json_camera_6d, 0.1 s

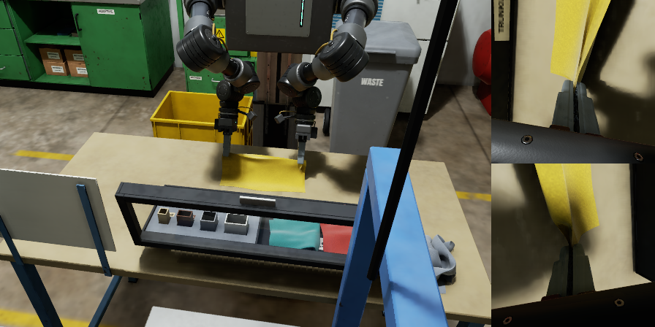R -65 -37 1411, -7 99 15, -13 14 -98, 2. L 183 -11 1376, -7 99 16, 14 -15 98, 2. Base. Camera 884, 0 -80 -60
{"right": {"position": [-0.065, -0.037, 1.411], "rotation": [0.988, 0.092, -0.122, -0.135, 0.141, -0.981], "gripper": 0.002}, "left": {"position": [0.183, -0.011, 1.376], "rotation": [-0.988, -0.091, 0.123, 0.136, -0.146, 0.980], "gripper": 0.002}, "base": [0.000, 0.000, 0.000]}

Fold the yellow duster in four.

{"right": {"position": [-0.064, -0.031, 1.430], "rotation": [0.988, 0.095, -0.122, -0.135, 0.141, -0.981], "gripper": 0.000}, "left": {"position": [0.185, -0.005, 1.395], "rotation": [-0.988, -0.087, 0.124, 0.136, -0.144, 0.980], "gripper": 0.001}, "base": [0.000, 0.000, 0.000]}
